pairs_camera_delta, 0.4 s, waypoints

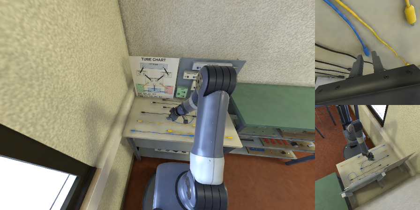R 93 96 841, -41 37 83, -55 63 -55, 24. Camera 1486, 0 -66 -75

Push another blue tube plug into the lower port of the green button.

position x=+0 y=+11 z=+12 rotation rx=+0.0 ry=+0.1 rz=+0.2
